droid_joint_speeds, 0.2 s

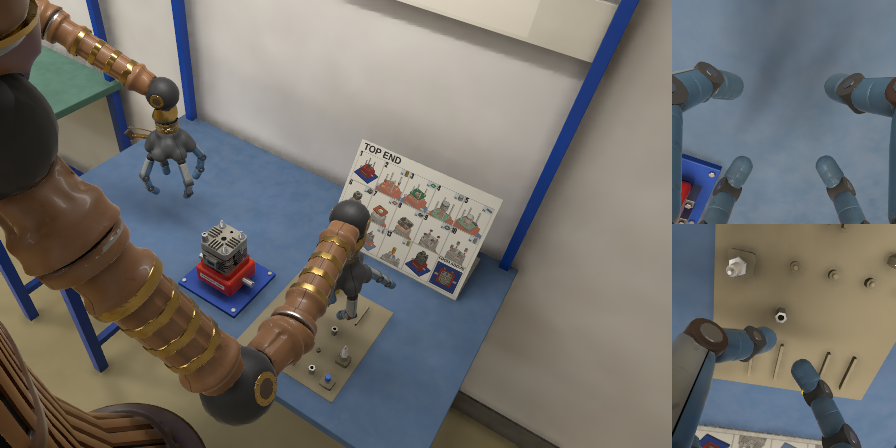R joints 57 30 -86 90 30 -92 -46, 609 -212 113, 0 0 -100, 24 97 0, 27, tips 0 -23 179, 146 0 158, 0 23 179, -146 0 158. L joints 73 70 -129 103 57 -60 -43, 499 396 115, 0 0 -100, -1 100 0, 101, tips 0 60 179, 61 0 179, 0 -60 179, -60 0 179. Torso joints 692. Base. Camera 73 -745 1108, 49 52 -69, 78 -62 9

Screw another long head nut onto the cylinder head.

[-0.10, -0.13, 0.11, -0.37, -0.12, 0.28, -0.26, 0.86, 0.000, 0.000, 0.000, 0.000, 0.000, 0.000, 0.000, 0.000, 0.000, 0.000, 0.000, 0.000, 0.00, 0.00, 0.00, 0.00, 0.00, 0.00, 0.00, 0.48, 0.000, 0.000, 0.000, 0.000, 0.000, 0.000, 0.000, 0.000, 0.000, 0.000, 0.000, 0.000, -0.001, 0.000, 0.000, 0.00]
